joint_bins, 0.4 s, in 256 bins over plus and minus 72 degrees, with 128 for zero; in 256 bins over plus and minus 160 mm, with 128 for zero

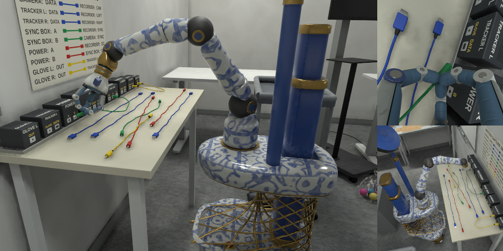R joints -41 30 -40 86 56 57 -14, 620 226 858, 32 47 -82, 95 -15 28, 2, tips 0 -10 132, 6 3 129, -8 6 132. Torso joints 301. Base. Camera 74 1070 1156, 18 -92 -35, -98 -19 1

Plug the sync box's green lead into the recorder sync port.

116 115 116 147 124 110 144 0 128 129 128 127 127 127 131 127 126 128 128 128 128
